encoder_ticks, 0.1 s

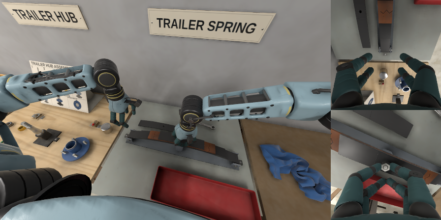R joints 108 17 -114 113 -81 67 -23, 362 -7 137, 0 1 -100, 39 -92 0, 13, tips 19 -15 131, 19 14 131, -19 8 128, -19 -7 128. L joints 107 73 -102 128 96 -90 55, 376 258 211, 0 0 -100, -100 0 0, 57, tips 19 37 131, 19 -36 131, -19 -36 131, -19 37 131. Torso joints 714. Base. Camera 130 20 611, 63 15 -76, 23 -97 0
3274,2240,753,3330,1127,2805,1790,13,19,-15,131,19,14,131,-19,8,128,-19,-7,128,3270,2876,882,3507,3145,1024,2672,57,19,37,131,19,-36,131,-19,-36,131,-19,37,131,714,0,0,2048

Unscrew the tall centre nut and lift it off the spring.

3257,2268,764,3329,1116,2823,1349,0,19,-9,129,19,3,127,-19,5,127,-19,-4,127,3270,2877,882,3508,3145,1024,2673,58,19,37,131,19,-37,131,-19,-37,131,-19,37,131,714,0,0,2048
